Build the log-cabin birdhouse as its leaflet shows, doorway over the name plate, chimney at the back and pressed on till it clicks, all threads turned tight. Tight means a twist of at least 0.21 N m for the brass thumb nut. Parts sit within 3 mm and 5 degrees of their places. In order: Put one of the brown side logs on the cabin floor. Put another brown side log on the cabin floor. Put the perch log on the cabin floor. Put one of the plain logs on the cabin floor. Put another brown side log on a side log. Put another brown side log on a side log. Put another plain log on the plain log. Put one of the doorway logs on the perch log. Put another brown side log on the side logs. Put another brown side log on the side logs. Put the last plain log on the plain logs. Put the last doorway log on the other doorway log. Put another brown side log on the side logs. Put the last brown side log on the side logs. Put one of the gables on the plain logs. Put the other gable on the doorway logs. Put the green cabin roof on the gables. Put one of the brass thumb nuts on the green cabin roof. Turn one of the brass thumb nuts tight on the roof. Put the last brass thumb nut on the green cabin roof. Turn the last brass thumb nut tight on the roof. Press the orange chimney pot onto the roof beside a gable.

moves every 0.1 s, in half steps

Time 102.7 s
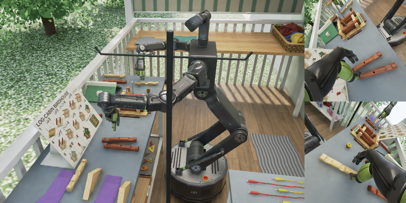C531 R475710693500600500494500400036t515521625i524572625m507573625r490541566l479539560e543665748 L444696517500599485496485401036t515479624i524427625m506427625r490460566l479461560e511655511

hold
hold
hold
R506512500500498500500 L503496500
R508524501501496502500e503502500
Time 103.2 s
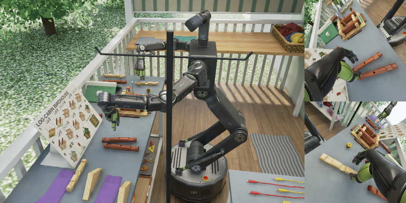C531 R476711693500600500494500400036t515521625i524572625m507573625r490541566l479539560e543665748 L444696518500599485496485401036t515479624i524427625m506427625r490460566l479461560e511655511

R508534501
R504536502
R503536500
R501530502
R501522502
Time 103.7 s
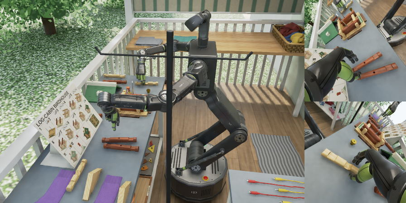C531 R476721693499600501496501400036t515521625i524572625m507573625r490541566l479539560e543668747 L444696518500599485496485401036t515479624i524427625m506427625r490460566l479461560e511654511

R501514502
hold
hold
R503498500
hold
Rt500506500i500494500m500495500
